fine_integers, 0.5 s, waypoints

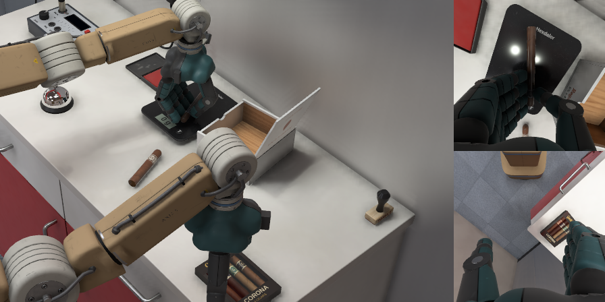R 628 72 206, -1 0 -100, 0 100 0, 156, tips 0 -96 181, 43 93 184, 14 93 184, -14 93 184, -43 93 184. L 512 717 56, -1 1 -100, 95 -32 -1, 11, tips 0 22 180, 43 -15 184, 14 -15 184, -14 -15 184, -43 -15 184. Camera 647 -777 1239, -2 75 -66, 100 6 5
62828,7180,20608,-77,-31351,64,15640,0,-9583,18063,4273,9287,18367,1425,9287,18367,-1424,9287,18367,-4273,9287,18367,51164,71653,5590,-25352,-18289,59,1078,0,2182,18001,4273,-1476,18354,1424,-1476,18354,-1424,-1479,18355,-4273,-1474,18353

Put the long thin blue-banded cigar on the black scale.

62773,7119,20681,-78,-31401,13,15640,0,-9581,18064,4273,9285,18368,1425,9285,18368,-1424,9285,18368,-4273,9285,18368,51144,71587,5476,-25405,-18224,-18,0,0,1579,17816,4273,-1135,18336,1424,-1160,18254,-1424,-1161,18254,-4273,-1134,18336
